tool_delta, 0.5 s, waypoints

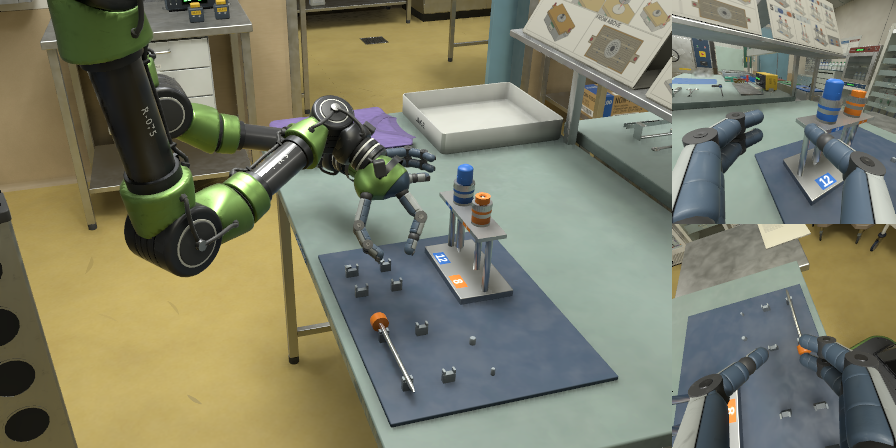R 77 587 939, 13 72 -68, -99 9 -10, 33, tips 0 -26 145, 12 25 147, -12 25 147. L 156 577 1206, 96 0 -27, -27 0 -96, 45, tips 0 31 145, 12 -30 146, -12 -30 146. Base. Camera 735, -1 50 87, 100 2 0

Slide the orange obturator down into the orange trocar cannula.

R473535570506532481501t500499500i500500500m500501500 L500500500500500500501t500500500i500500500m500499500
